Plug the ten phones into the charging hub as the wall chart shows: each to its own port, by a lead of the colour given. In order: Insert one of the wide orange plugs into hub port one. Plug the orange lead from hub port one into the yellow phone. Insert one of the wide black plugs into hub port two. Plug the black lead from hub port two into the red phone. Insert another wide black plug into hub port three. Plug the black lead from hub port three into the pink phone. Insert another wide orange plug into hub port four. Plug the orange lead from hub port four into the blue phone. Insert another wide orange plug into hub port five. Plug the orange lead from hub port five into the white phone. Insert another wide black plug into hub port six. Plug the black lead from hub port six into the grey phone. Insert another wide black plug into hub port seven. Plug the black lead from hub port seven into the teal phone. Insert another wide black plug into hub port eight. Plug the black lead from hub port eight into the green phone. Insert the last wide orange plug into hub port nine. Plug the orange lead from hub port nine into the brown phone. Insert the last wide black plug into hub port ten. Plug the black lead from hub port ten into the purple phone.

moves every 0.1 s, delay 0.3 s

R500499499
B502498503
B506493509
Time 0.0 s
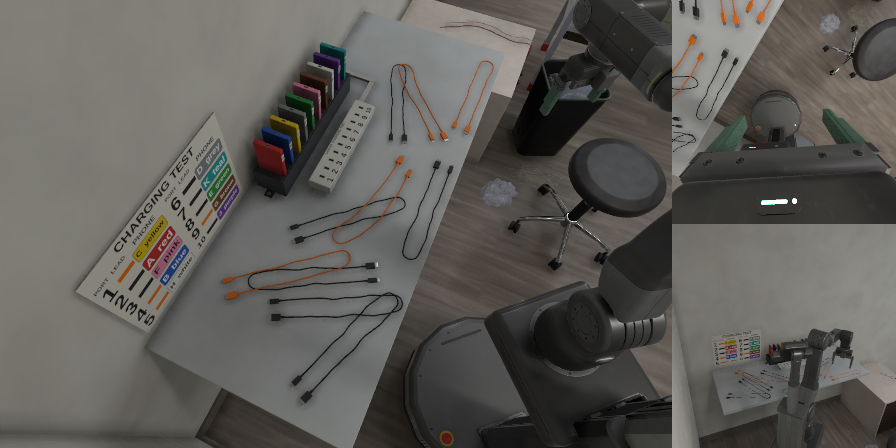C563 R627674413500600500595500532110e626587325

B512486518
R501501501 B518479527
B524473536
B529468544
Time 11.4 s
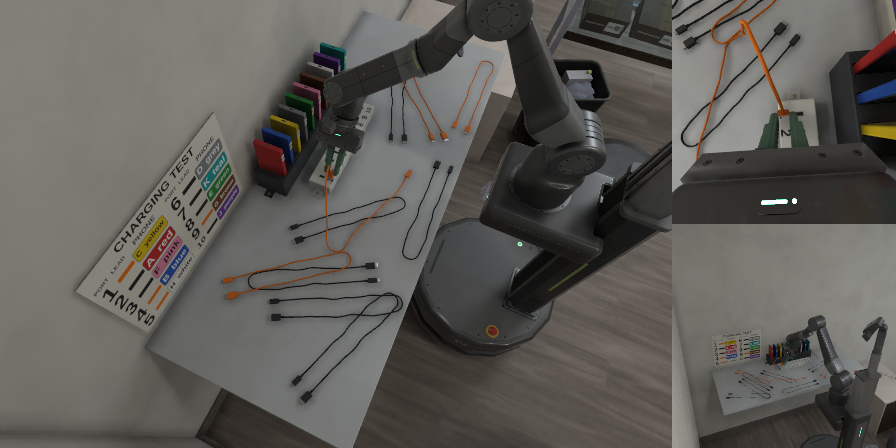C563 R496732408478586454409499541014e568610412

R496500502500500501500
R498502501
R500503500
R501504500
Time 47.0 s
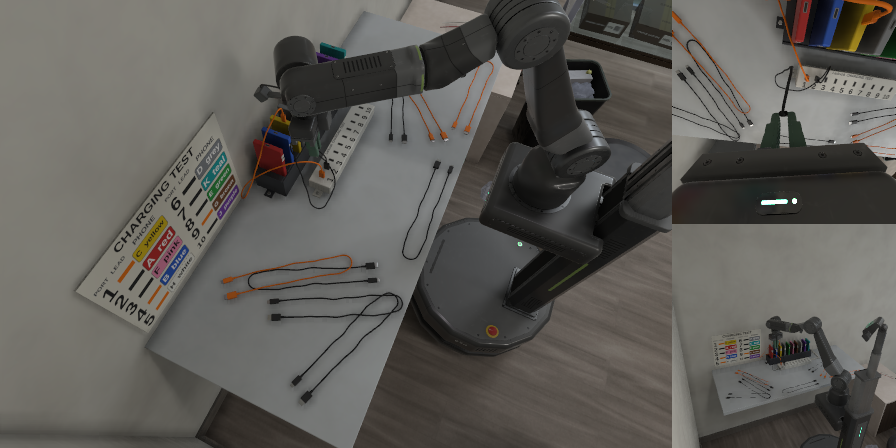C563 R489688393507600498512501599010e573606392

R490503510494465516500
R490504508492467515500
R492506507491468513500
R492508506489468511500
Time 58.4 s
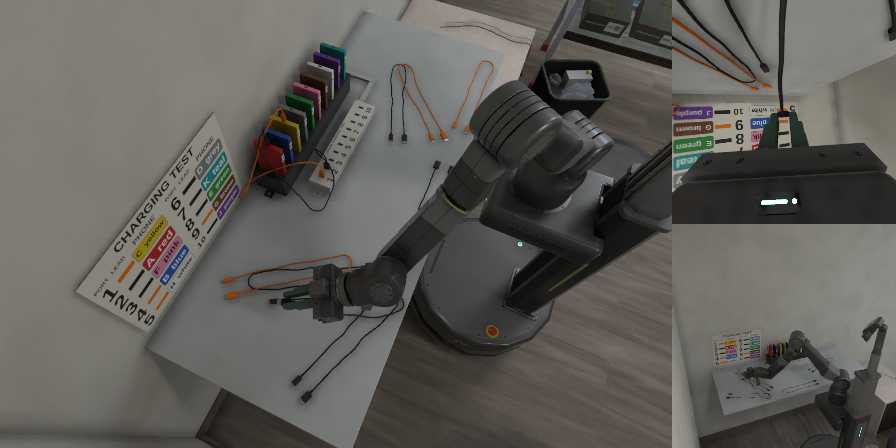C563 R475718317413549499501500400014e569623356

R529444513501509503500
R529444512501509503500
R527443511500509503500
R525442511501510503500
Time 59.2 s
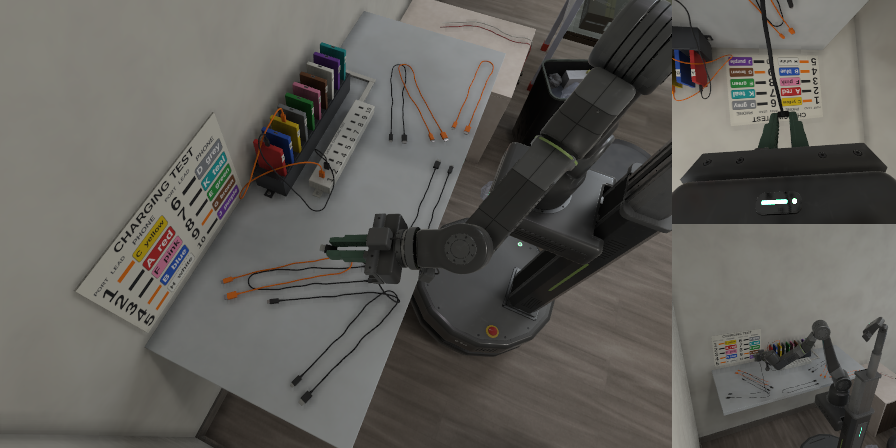C563 R499669326411542520478500402014e604596368

R515438507501511503500
R514437506502511504500
R512437505502510504500
R510437505502509503500
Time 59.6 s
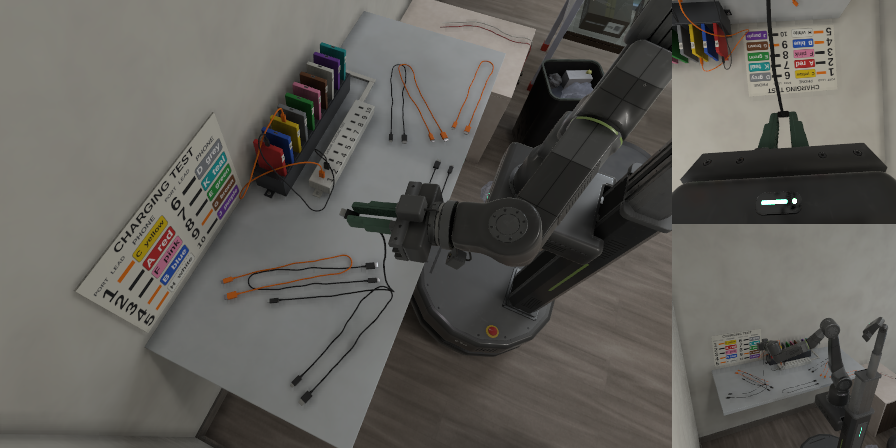C563 R508642330413537533464499407014e615591374

R508437505501509503500
R507437504501508503500
R507437504502508503500
R508437505502507503500
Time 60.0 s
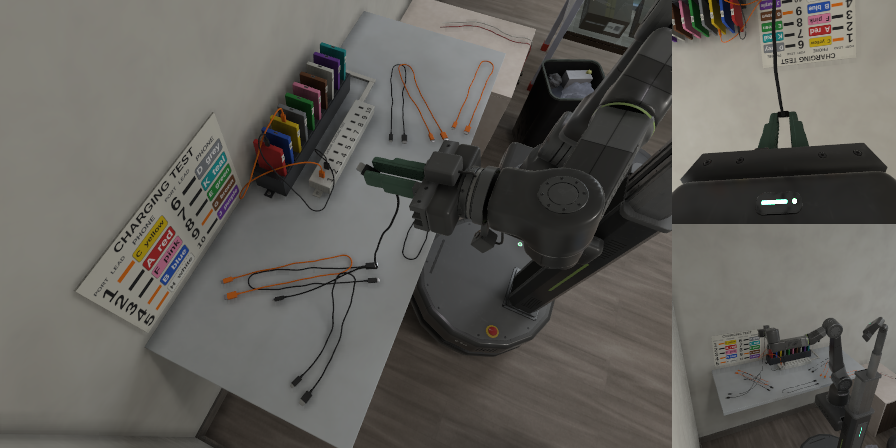C563 R513614331417532546451500413014e618590375

R508439504502506503500
R507443504502505503500
R504458503501504502500
R502474503
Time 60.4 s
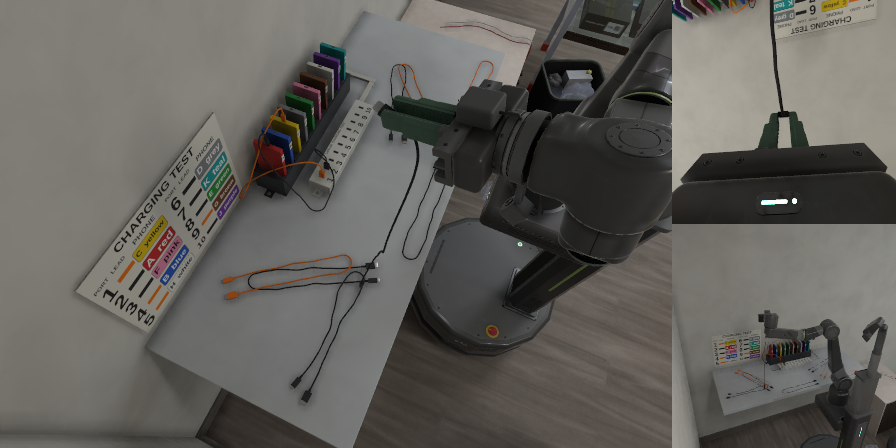C563 R516587333422528556442500419014e616591371

R501487502501501501500
hold
hold
hold
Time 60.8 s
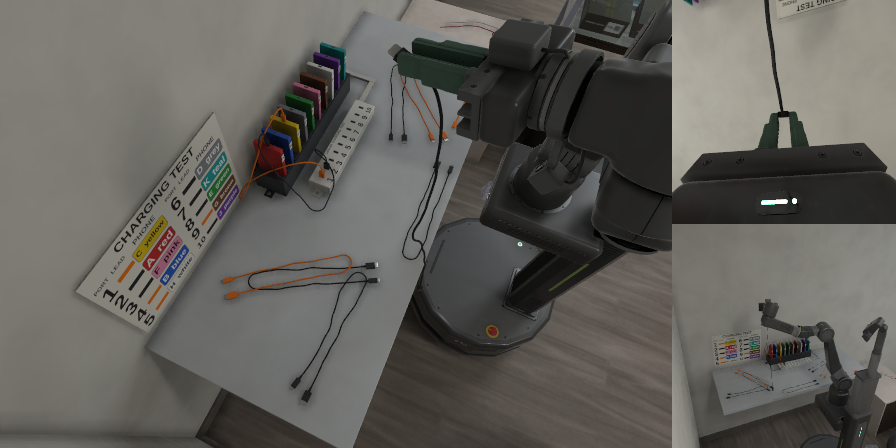C563 R518571333424527560438500421014e612595364

hold
hold
R500500502
hold
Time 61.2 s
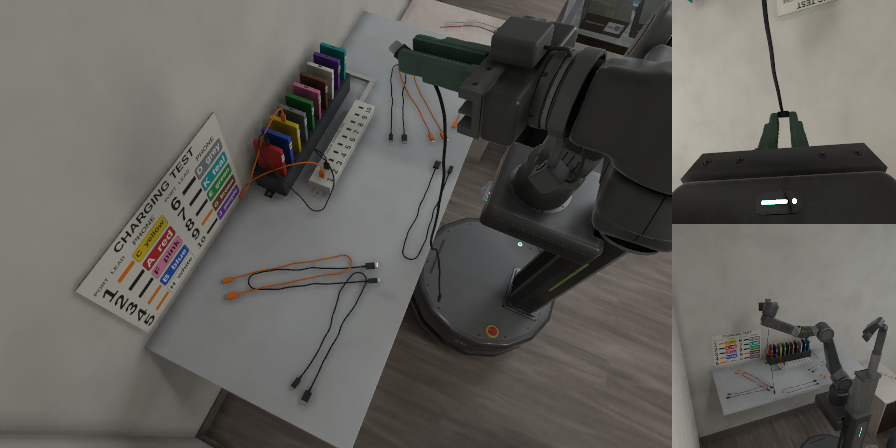C563 R518570333424526560438500422014e611595363

R500499502
R500499502
hold
hold
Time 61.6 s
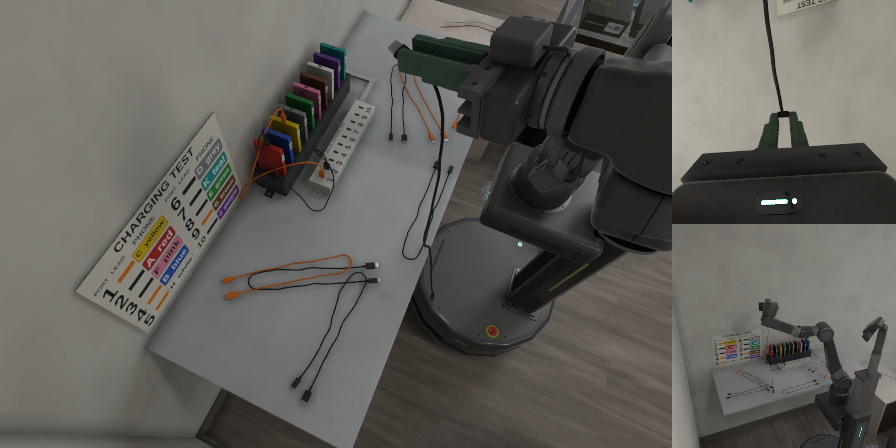C563 R518570334424526560438500422014e611595364

R504500511500501500500
R508499523500502500500
R515499541500505500500
R521500555499508500500
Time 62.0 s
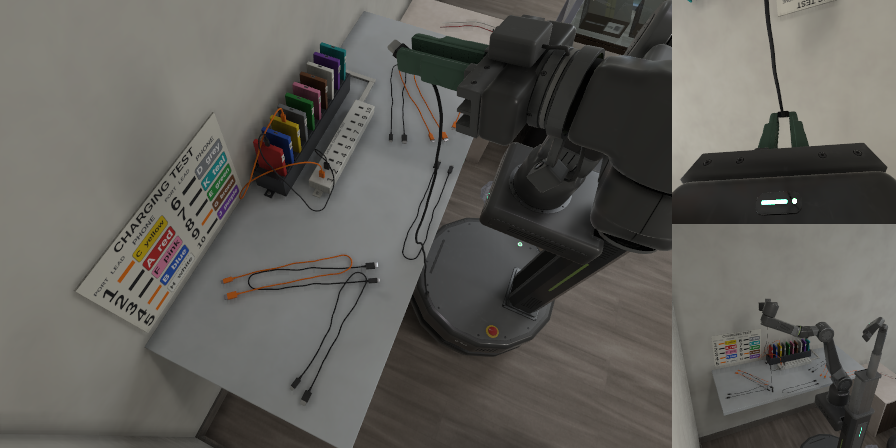C563 R518570334424526560438500422014e611595363

R523500562499509500500
R524499563500510499500
R524500562500512499500
R524500562500513500500
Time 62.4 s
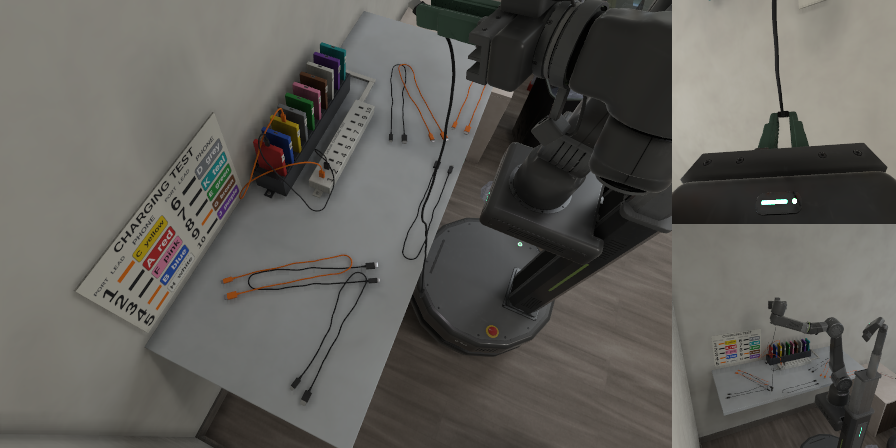C563 R525570353430525566431499427014e619589377

R524500562500514500500
R524500563500514500500
R524500563499515499500
R525499562499516499500
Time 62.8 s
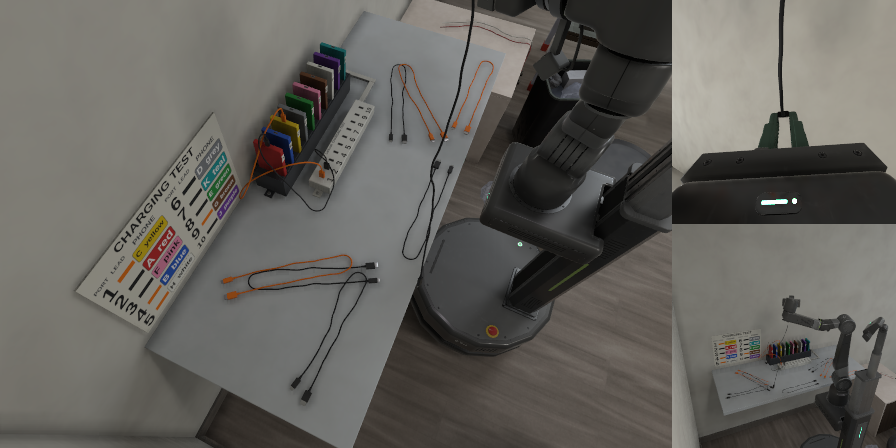C563 R536571380442525578420500441014e630585393

R524499562500516500500
R524500562500516500500
R524500562500516500500
R524499562500516500500
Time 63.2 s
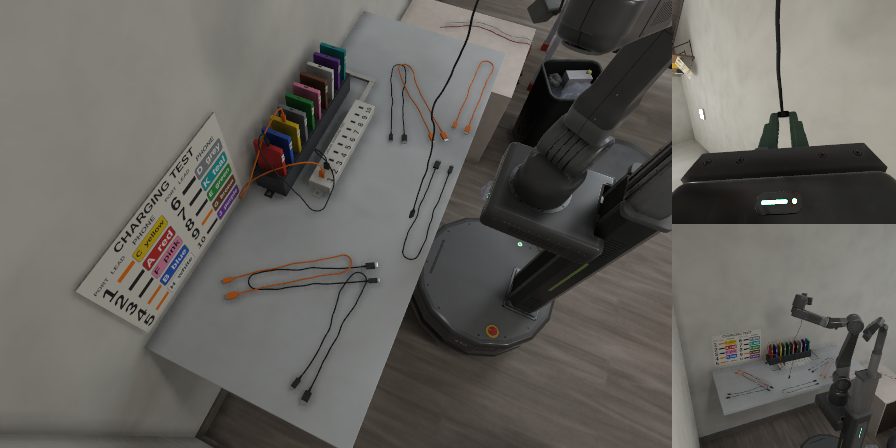C563 R547571407462526588408500460014e639584403

R523499562500516500500
R523500561500515500500
R523501561501515500500
R523503561501515500500
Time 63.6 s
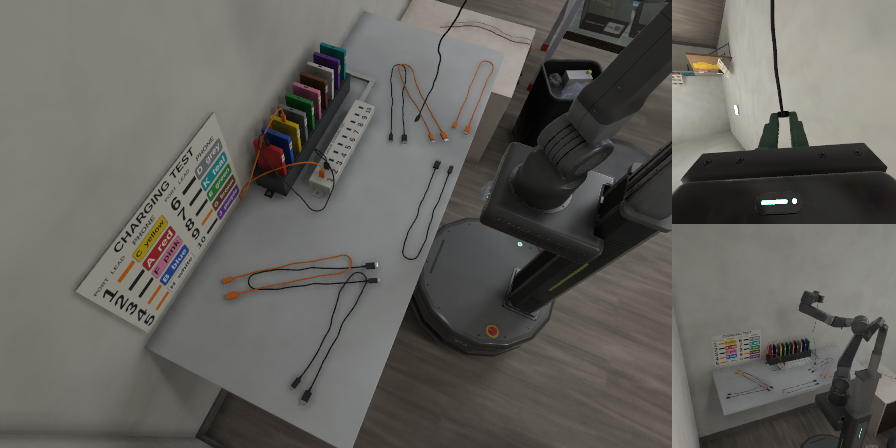C563 R558571435484527595401500483014e648585406

R520512560500515500500
R515524555499514500500
R505541538495513500500
R496554519490512502500
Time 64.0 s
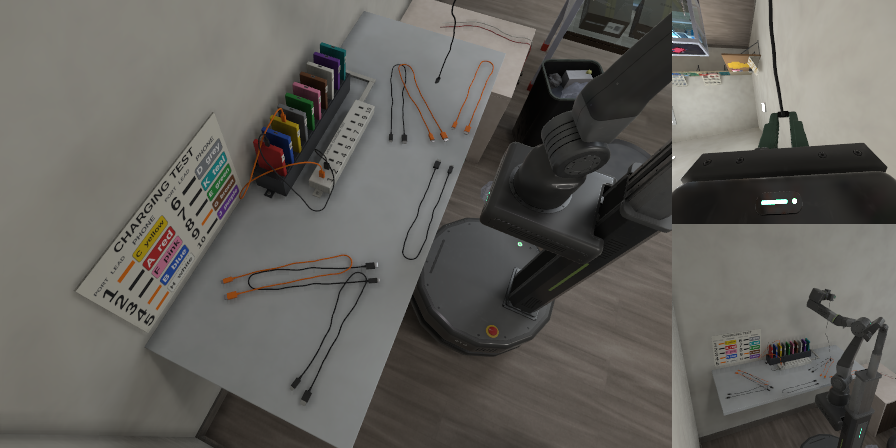C563 R569572462506526596400500506014e651585402

R486560499487512503500
R481560485485511504500
R479558476483510505500
R479556473481508506500
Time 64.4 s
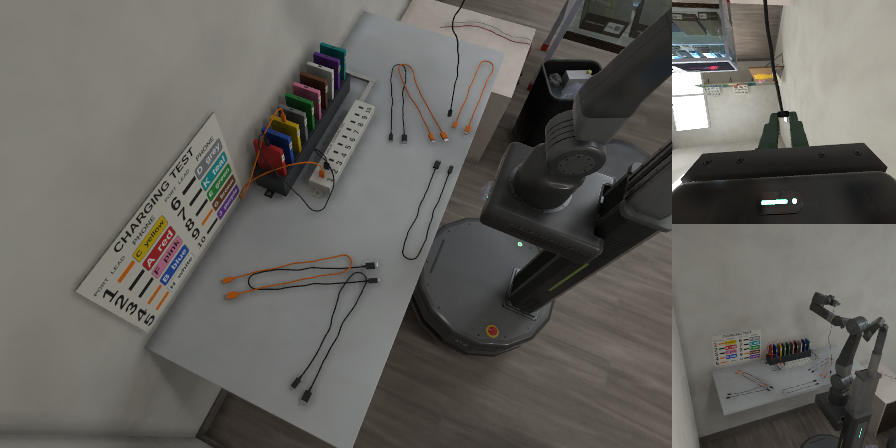C563 R571592476524536590403499526014e645585400

R479555472481506507500
R479555472480504508500
R479555471479501509500
R479555472479500510500
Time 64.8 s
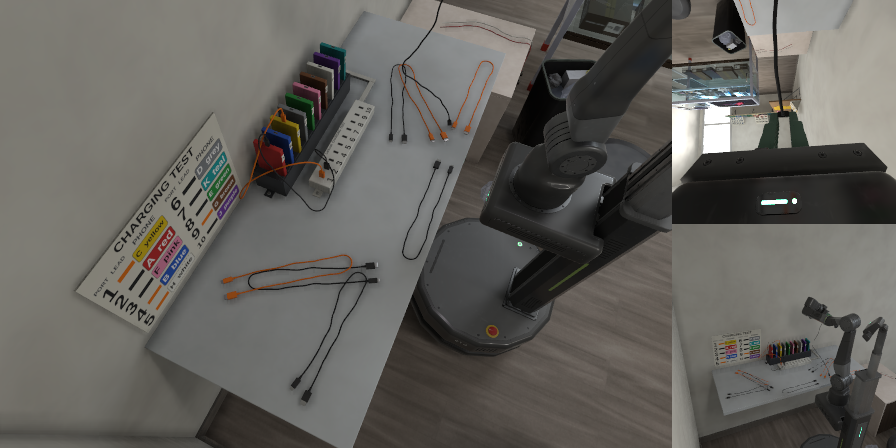C563 R561617465531559574408500539014e632585402

R479555472478500510500
R479555472477500510500
R479554472478500510500
R479555472478499510500
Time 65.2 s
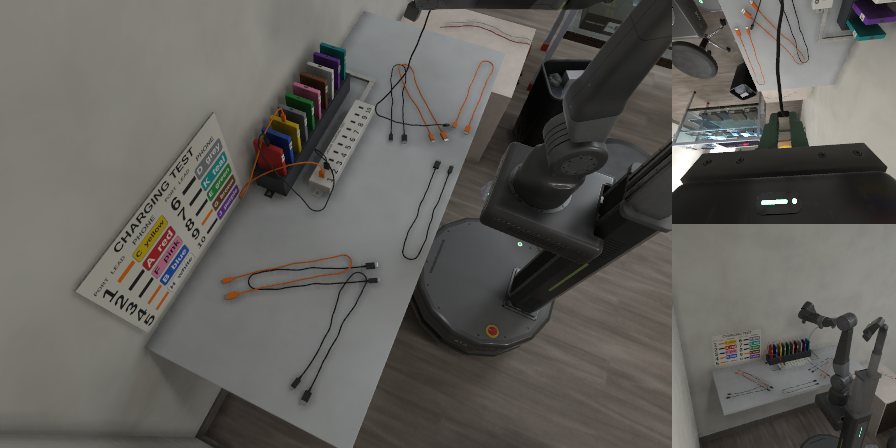C563 R551642453523582552409500541014e627585402

R479555472478499510500
R479554473478500510500
R479554473479500510500
R479555473480500510500
